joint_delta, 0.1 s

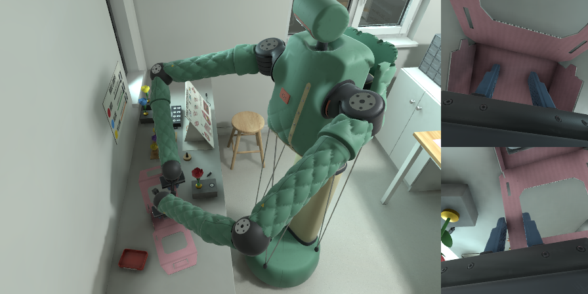R joints 73 44 -108 110 63 -87 -7, 628 -238 100, -5 -33 -94, 99 -16 0, 29. L joints 70 13 -109 81 82 -46 -29, 710 -166 16, -5 -34 -94, -99 15 0, 50. Torso joints 912. Base. Camera 883 675 1244, -36 -62 -69, -86 51 -1

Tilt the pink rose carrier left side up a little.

R494517507504499528487472 L498500499498498502500499
